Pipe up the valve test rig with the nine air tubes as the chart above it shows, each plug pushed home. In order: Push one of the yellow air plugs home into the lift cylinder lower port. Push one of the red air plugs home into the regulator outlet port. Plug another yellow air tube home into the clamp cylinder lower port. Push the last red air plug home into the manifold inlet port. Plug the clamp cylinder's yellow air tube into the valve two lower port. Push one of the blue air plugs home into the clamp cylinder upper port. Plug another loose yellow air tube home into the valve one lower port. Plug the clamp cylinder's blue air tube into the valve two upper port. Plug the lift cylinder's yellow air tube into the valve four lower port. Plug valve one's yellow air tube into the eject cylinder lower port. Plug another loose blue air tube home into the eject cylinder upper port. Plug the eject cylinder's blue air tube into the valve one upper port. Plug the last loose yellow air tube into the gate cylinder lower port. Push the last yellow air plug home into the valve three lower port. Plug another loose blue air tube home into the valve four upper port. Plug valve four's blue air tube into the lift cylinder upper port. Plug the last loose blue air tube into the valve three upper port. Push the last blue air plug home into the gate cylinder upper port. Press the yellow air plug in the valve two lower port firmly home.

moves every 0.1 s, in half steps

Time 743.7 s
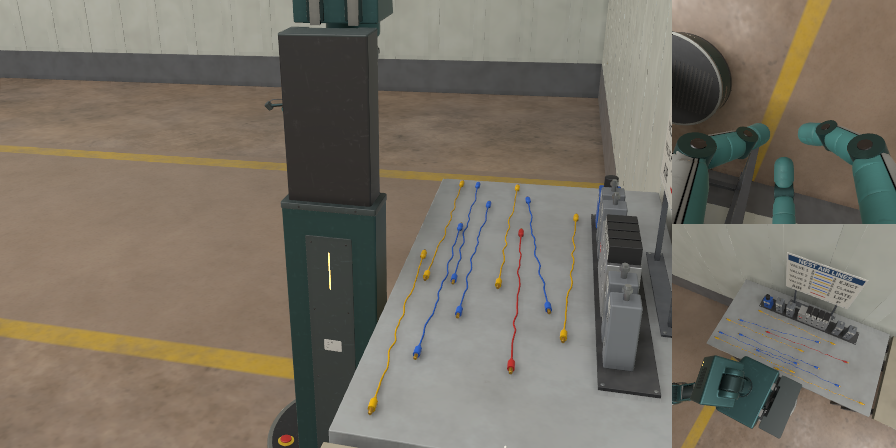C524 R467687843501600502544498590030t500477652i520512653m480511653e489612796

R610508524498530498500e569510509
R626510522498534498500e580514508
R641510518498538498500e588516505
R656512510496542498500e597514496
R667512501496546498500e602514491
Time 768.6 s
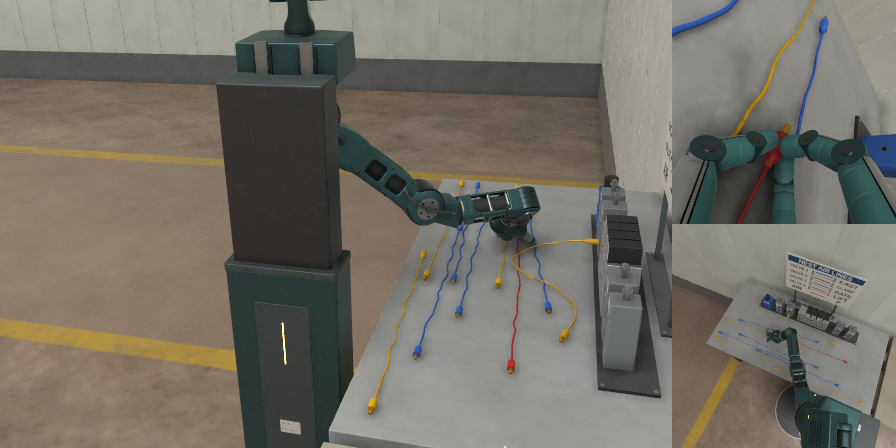C524 R619716712546555569588458475007t500485651i504502647m487508651e544668652

R500482500500516500500t500513494
R498464498500526500500t500511495i496498498m514492492
R499452496500532498500t500509496i499500500m511493494
R499442490502536498500
R502442482502538498500t500510495i498499499m512492493
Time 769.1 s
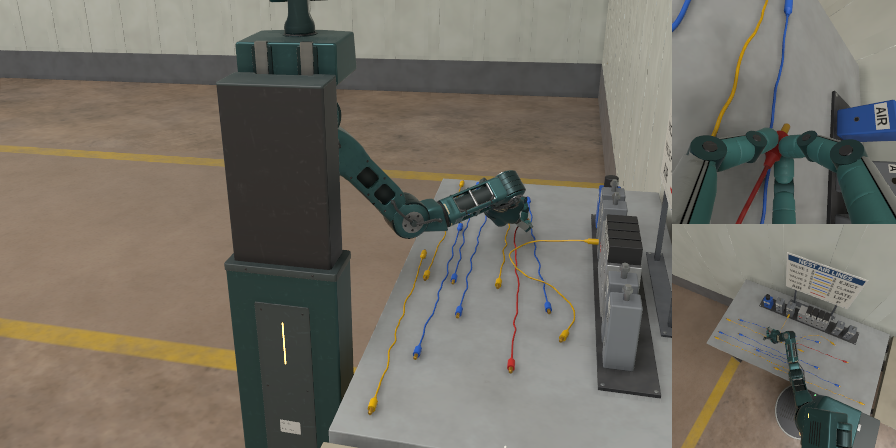C524 R619705710563555555578458453007t500485652i504502647m487508651e535676652

R510444471502538498500t500509495i499499499m511493494
R516452458502538498500m511493494
R519462448502538498500i499499500m511492494
R519472446500538498500
R517482448500538498500
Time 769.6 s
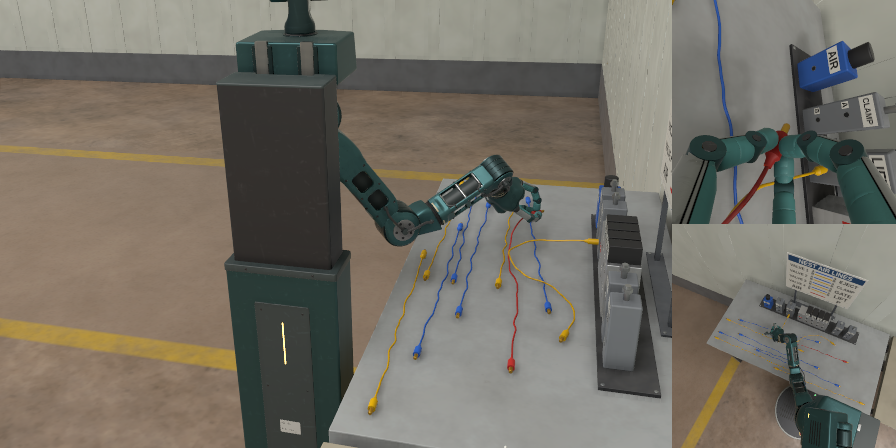C524 R624695697578554531557458430007t500485651i504502647m487508651e530680650

R516486452500538498500
R515490460500534498500t500509496i499499499m511492494
R512494469500526498500m511492494
R506496483500516498500m511492494
Rm511492494
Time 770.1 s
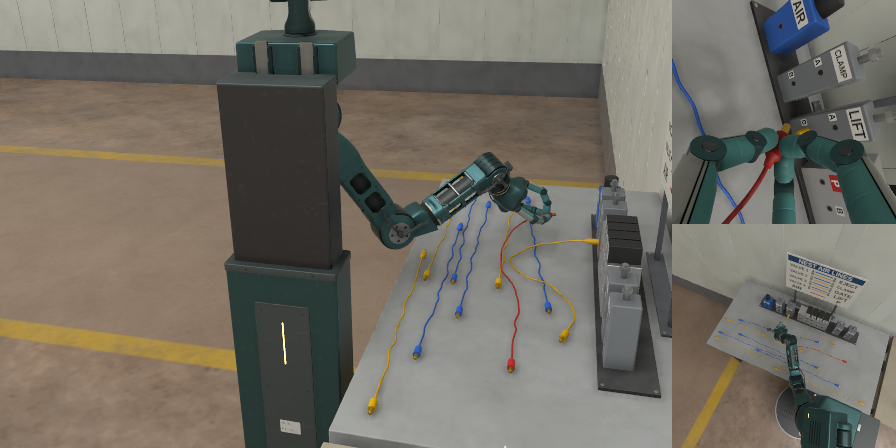C524 R627693688584553513539458418007t500485652i504502647m487508651e528682650

Rm511492494
R500500500m511492494
Rm511491494 B501500501
Rm511491494 B507500500
Rm510491494 B519500500
Rm510491494 B533500500
